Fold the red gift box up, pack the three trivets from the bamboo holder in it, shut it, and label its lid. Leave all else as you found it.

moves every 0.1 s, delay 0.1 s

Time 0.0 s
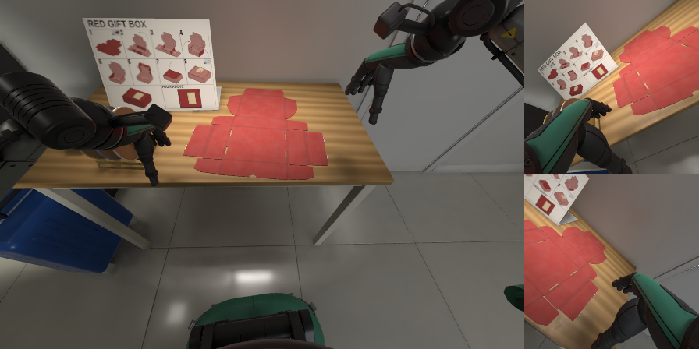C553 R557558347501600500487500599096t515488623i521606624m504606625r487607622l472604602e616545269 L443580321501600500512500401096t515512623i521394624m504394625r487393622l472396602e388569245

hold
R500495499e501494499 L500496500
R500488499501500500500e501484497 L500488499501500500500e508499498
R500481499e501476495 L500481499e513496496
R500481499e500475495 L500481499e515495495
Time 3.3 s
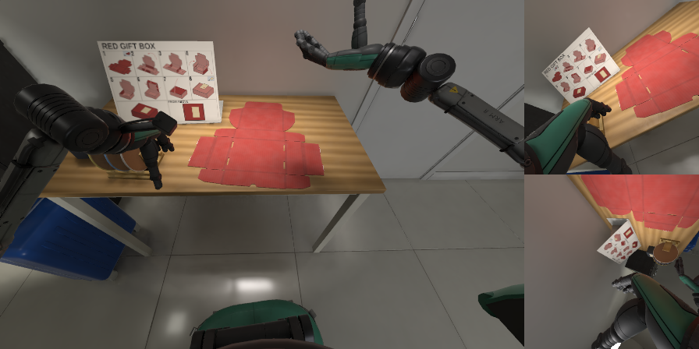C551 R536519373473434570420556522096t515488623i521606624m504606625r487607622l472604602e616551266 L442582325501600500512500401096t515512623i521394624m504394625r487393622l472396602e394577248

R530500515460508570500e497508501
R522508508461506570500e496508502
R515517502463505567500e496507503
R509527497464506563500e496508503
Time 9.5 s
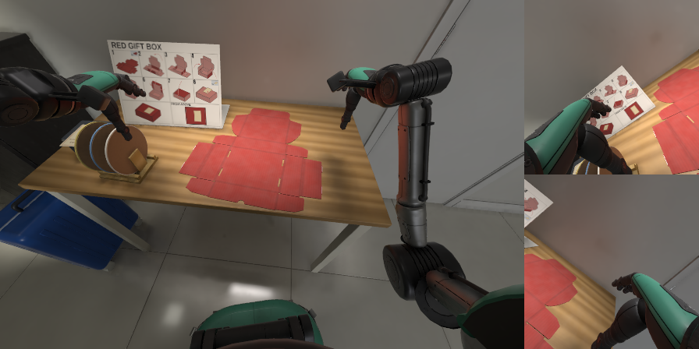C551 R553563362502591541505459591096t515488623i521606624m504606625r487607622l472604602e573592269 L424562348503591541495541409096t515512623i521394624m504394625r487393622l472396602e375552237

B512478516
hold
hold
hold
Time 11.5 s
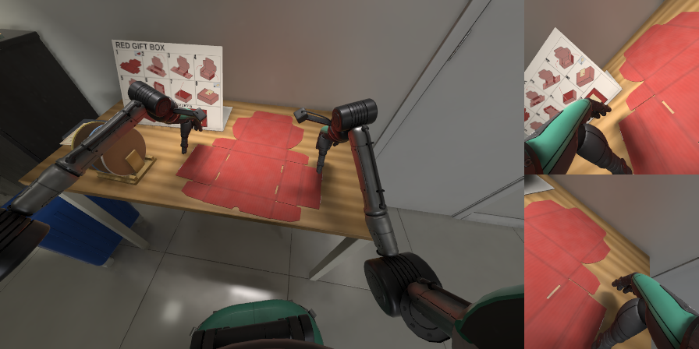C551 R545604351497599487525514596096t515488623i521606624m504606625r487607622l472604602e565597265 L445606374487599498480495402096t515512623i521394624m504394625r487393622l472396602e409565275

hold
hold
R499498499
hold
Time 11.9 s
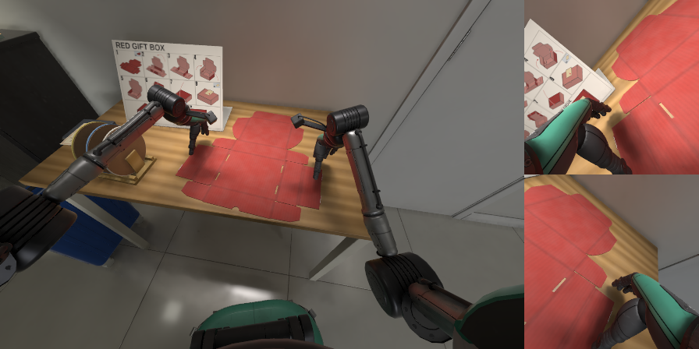C551 R545607350495598483526518595096t515488623i521606624m504606625r487607622l472604602e566597265 L446608376485599496479493402096t515512623i521394624m504394625r487393622l472396602e412564277

hold
R501500501
hold
hold
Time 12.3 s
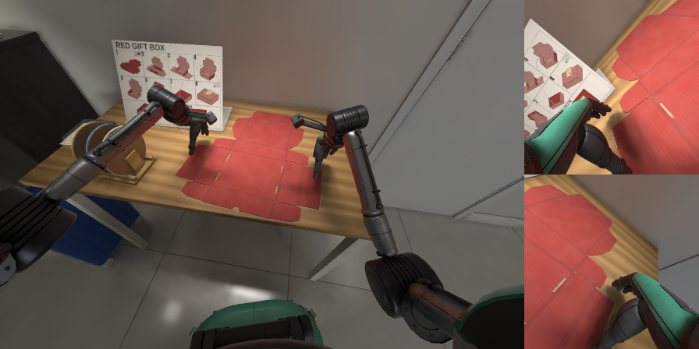C551 R545607350495598483526517595096t515488623i521606624m504606625r487607622l472604602e566597265 L446608376485599496479493402096t515512623i521394624m504394625r487393622l472396602e412564277

hold
R500516499 L500516498
R499530497 L500529496
R498527491 L499527491e495509492
R497512488 L498511487
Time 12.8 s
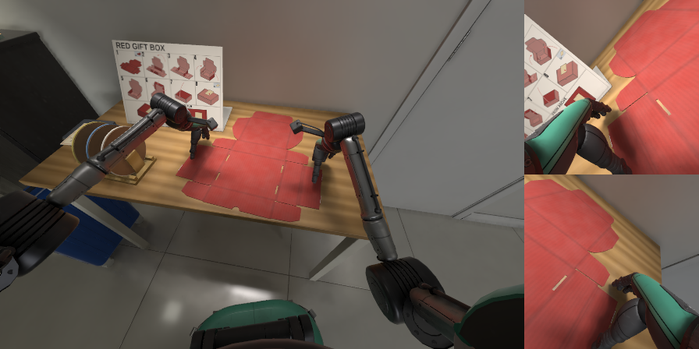C551 R545614349495599483526517595096t515488623i521606624m504606625r487607622l472604602e566599261 L446616375485599496480493402096t515512623i521394624m504394625r487393622l472396602e412567275

R497507482499499500500 L497503481
R498506480498498500500m500494502 L497502476500499500500
R499505478497498500500m500490503 L497500472499497500500
R500505478497497501500m500489503 L498500470499497500500
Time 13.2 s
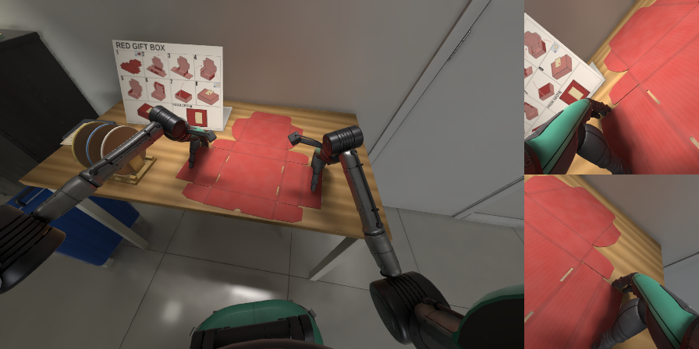C551 R544615344496599486524514596096t515488623i521606624m504614623r487607622l472604602e568601255 L445617367485599497480494402096t515512623i521393624m504393625r487393622l472396602e405570269

R500505478497497501500m500487503 L499500470499497500500
R500505477496497501500m500487503 L499501470499497500500
R500505477496497500500m500487503 L498500471499497500500i500502501
R500505478496497500500m499488503 L498500471499497500500
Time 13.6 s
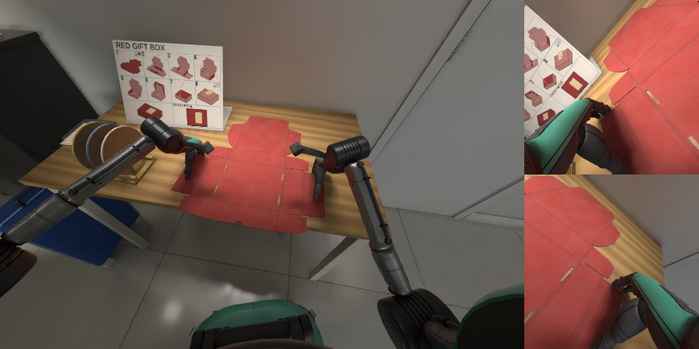C551 R544615337497599486521514597096t515488623i521606624m504610624r487607622l472604602e569602250 L444617356486599496485494401096t515512623i521393624m504393625r487393622l472396602e400571263

R500505478496497501500m499488503 L499501471499497500500
R500505479496497501500 L499501472
R501506485 L499500482499499500500
R500506492
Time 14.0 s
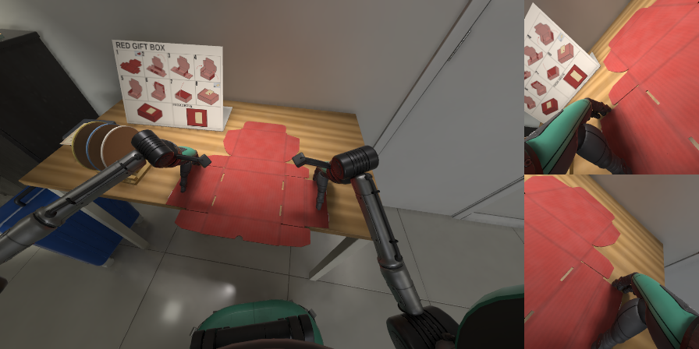C551 R544615328498599486516514598096t515488623i521606624m504606625r487607622l472604602e572603242 L443617343486599496488494401096t515512623i521394624m504393625r487393622l472396602e393572254

L500501500
hold
R501503498 L501498501t500498501i500503501m500503500r500503500l500502501e499496503
R501486503498498501500 L503484503t500492501m500505500r500508500l500506503
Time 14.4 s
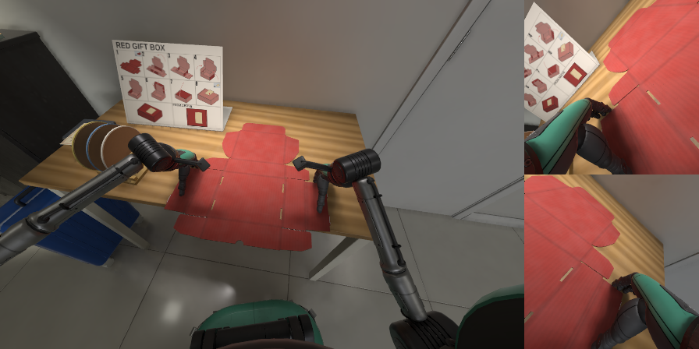C551 R544614327498599486516514598096t515488623i521606624m504606625r487607622l472604602e572603242 L443617342486599495489494401096t515512623i521395624m504394625r487393622l472396602e393571254

R503469510500496501500m500491502 L506471505500500499500t500494501m500505500r500505500l500507504
R506469516505492502500m501502500 L512474500501501498500t500494501m500505500r500505500
R508483516509489503500m500507498 L515489493501501497500m500505500r500504500l501500500
R509493516512486503500m500508498 L516498488502501497500m500505500l500501500
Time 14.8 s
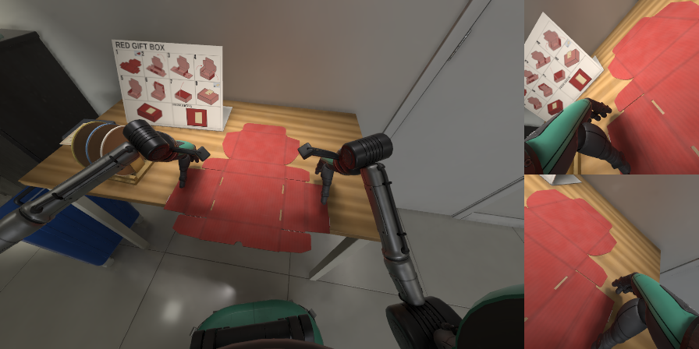C551 R545605332497599490508511599096t515488623i521606624m504599627r487607622l472604602e573601247 L447609342488599496488494401091t515505624i521397625m504400625r488401622l472403606e393570256

R509495516513486503500 L516500488502501497500m500503500
R510496516513486502500 L516501488502501497500
R510497516513486503500m500501500 L517501488501501497500
R510497516513486503500 L516501488501501497500t499500500i500504501m500501500
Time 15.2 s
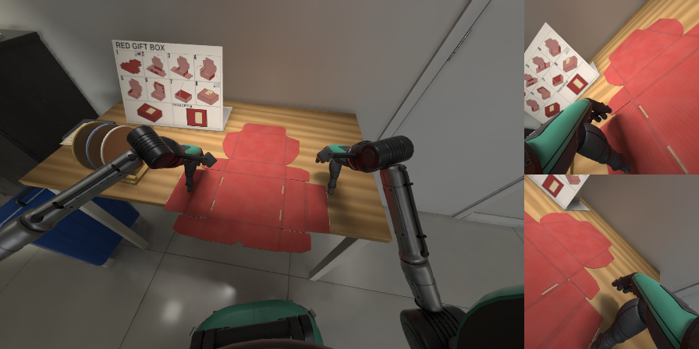C551 R549603339494600506487493599096t515488623i521606624m504606625r487607622l472604602e578600243 L453609338492600499487498401087t515503625i521397625m504404625r488403622l472403606e393572254

R510497516513487503500 L517501488501501497500t500484502i500512502m500505500
R510497516514487503500 L516501488502501497500t500499499i500504500m500499500
R510497516513486503500 L516501488502501497500t500502499i500501499m500498500
R509498516513486503500 L517501486502501497500t500498500i500501500m500501500
